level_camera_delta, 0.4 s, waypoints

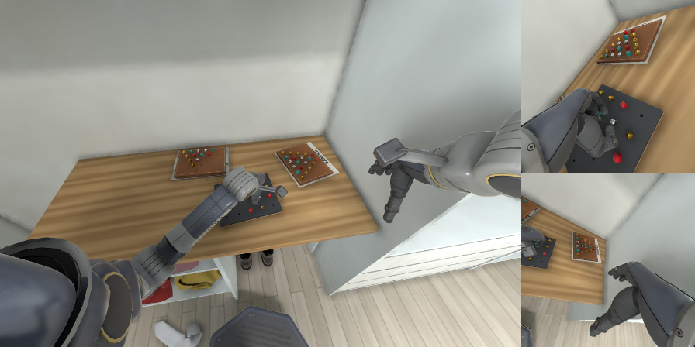R 247 323 236, 0 100 0, 18 0 98, 96, tips 15 -12 123, 21 106 124, 4 106 125, -13 107 122, -28 104 102. L -10 588 408, 0 100 0, -23 0 -97, 11, tips 17 -28 106, 17 -66 108, 6 -43 74, -10 -41 66, -21 -39 59. Base. Camera 620, 0 75 66, 100 0 0

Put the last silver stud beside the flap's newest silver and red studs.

R500500500500500500500 L499501501500500500501t500500500i501500500m500500500r500500500l499500499 B500500500
